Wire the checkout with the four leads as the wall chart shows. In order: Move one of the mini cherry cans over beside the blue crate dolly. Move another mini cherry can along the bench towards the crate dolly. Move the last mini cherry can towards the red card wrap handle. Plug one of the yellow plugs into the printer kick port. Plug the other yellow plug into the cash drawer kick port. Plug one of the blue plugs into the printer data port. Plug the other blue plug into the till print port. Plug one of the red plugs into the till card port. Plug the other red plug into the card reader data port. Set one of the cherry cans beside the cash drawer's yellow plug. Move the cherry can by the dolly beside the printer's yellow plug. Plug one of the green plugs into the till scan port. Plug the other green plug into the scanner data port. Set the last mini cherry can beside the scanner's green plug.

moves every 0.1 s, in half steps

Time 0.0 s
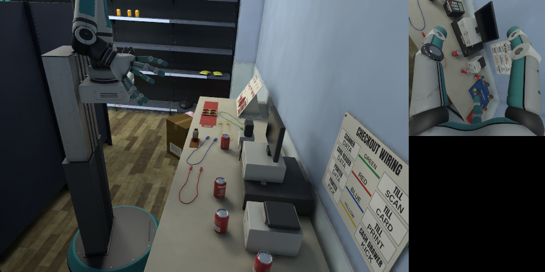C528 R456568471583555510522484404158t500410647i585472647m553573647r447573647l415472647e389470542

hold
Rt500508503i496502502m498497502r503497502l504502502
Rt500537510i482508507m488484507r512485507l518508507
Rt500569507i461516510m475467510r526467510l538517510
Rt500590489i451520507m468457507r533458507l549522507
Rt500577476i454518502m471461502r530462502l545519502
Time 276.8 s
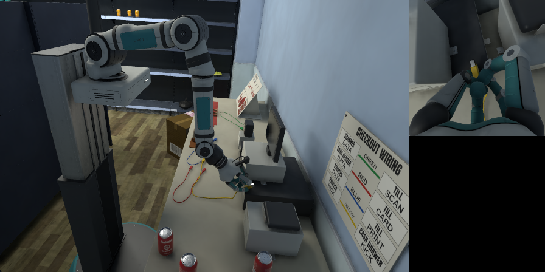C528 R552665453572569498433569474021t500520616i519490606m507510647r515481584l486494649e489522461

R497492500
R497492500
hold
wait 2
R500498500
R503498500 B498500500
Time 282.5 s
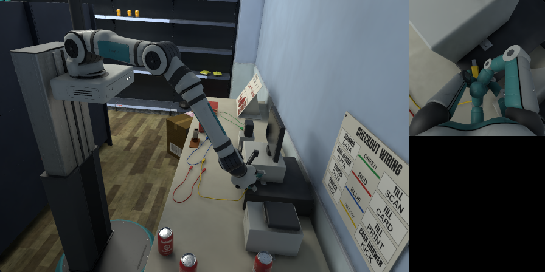C528 R557665456545577546497552415021t500520617i519490606m506511647r515481584l485494648e467542459

Rm502503500
Rm503503500l496499500
Rm503503500l496499500
Rm503503500r498501507l496500500
Rm503503500
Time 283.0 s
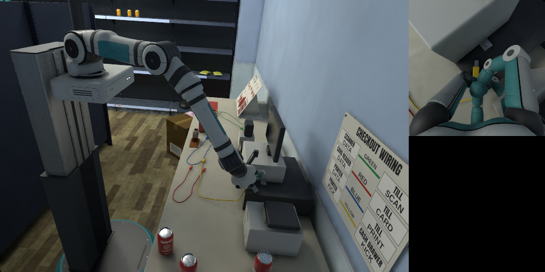C528 R557665456545577546497552415025t500520616i519490606m510515647r515481584l480493648e467542459

Rm503503500l499500499
hold
Rl500500499
Rl500500499
hold
Rm498497500l504501500
hold
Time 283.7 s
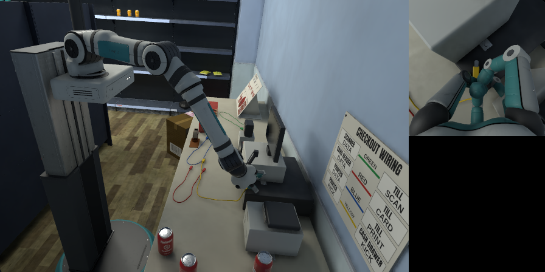C528 R557665456545577546497552415027t500520617i519490606m512517647r515481583l480493647e467542459

Rm498497500l504501500
Rm498497500r498501508l504502500
Rm498497500r499501508l504502500
Rm498497500
Rm498497500l504501500
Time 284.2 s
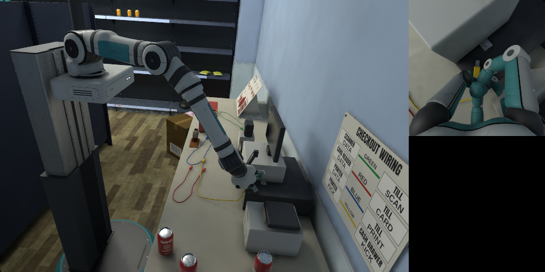C528 R557665456545577546497552415024t500520616i519490606m509513647r515481584l485495647e467542459

Rm498497500r498501507l504501500
Rm498497500l504501499
Rm497497500l505502498
Rl506503498
Rm496497499
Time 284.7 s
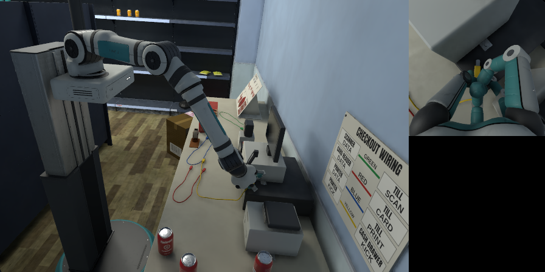C528 R557665456545577546497552415023t500520616i519490606m509511649r514481584l488496648e467542459

Rm495496498r498501508
hold
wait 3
R499498502
hold
hold
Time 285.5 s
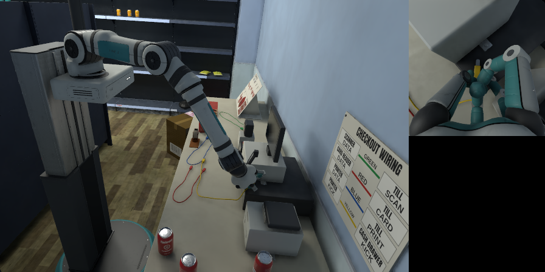C528 R557665456545577546497552415022t500520617i519490606m508511649r515481584l488496648e467542459

hold
R491496498493500505500
R483494496490500510500
R480496496488500511500
R480500496491500511500
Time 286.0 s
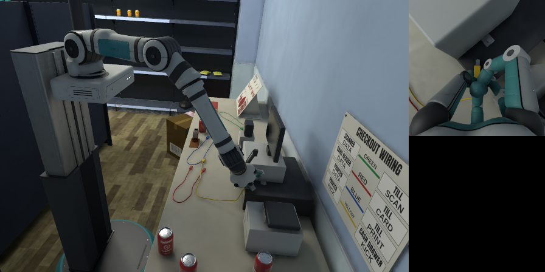C528 R555665455541582541494547412022t500520616i519490606m508511649r515481584l488496648e467538460

R487498497495500506500
hold
hold
hold
Rm502503500l496499500
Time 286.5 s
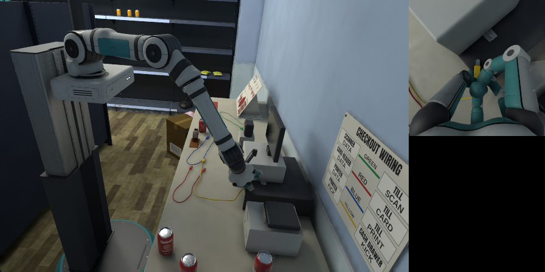C528 R553665455539584539493545411022t500520617i519490606m508511649r515481584l488496648e467537460

hold
Rm502503500
Rl496499500
Rm502503500l496499500
Rm502503500l496499500
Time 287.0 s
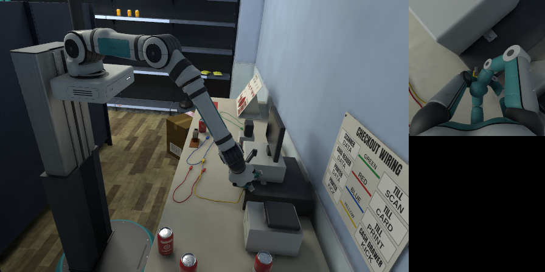C528 R553665455539584539493545411025t500520616i519490606m511514649r514481585l483494648e467537460

Rm502503500
Rm502503500l498500499
Rm501502499l499500499
Rm500500499l500500499
Rm499499498
Rm499499499
R497494500
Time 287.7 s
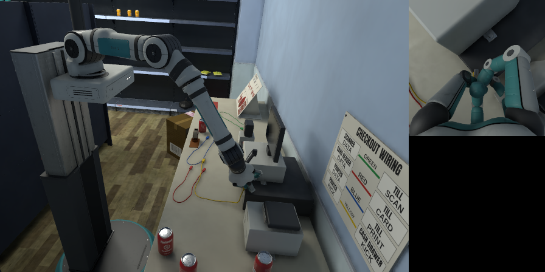C528 R553665455539584539493545411026t500520617i519490606m512516647r515481584l481494647e467537460

R496478502
R495460503r498501508
R493446502
R493440502499500502500r499501508
R490444502496504505500
